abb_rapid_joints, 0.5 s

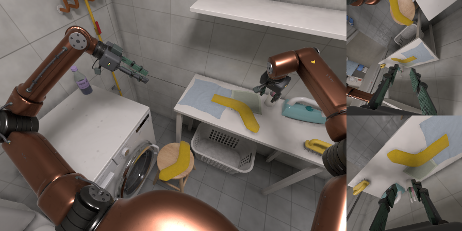R joints 106 36 -83 44 -98 80 -124, 837 -155 1056, 42 -20 -89, 43 90 0, 50. L joints 33 94 5 103 125 -77 -30, 578 402 1174, 41 -61 -68, 84 54 3, 40. Torso joints 335. Camera 126 33 1627, 54 26 -80, 44 -90 0
T_ROB_R: MoveAbsJ [105.6,36.3,-82.7,43.9,-98.4,80.3,-123.9], vmax, fine, tool0;
T_ROB_R: g_MoveTo 49.8;
T_ROB_L: MoveAbsJ [32.7,93.6,4.9,102.8,125.2,-76.5,-29.5], vmax, fine, tool0;
T_ROB_L: g_MoveTo 40.4;
Set_torso [334.9];

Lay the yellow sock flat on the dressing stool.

T_ROB_R: MoveAbsJ [106.8,39.3,-81.9,49.8,-99.8,80.9,-120.5], vmax, fine, tool0;
T_ROB_L: MoveAbsJ [39.0,96.2,6.3,100.3,128.0,-81.0,-27.3], vmax, fine, tool0;
Set_torso [287.2];
